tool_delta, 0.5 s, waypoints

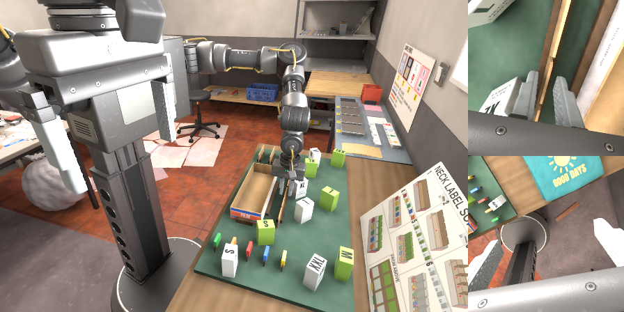R -118 136 241, 0 100 0, -53 0 -85, 110. L 184 589 732, 0 100 1, -94 0 33, 20. Base. Camera 648, -1 51 86, 100 1 0

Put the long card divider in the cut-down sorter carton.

R501500499500500500500 L500499505500500500500 B500500500
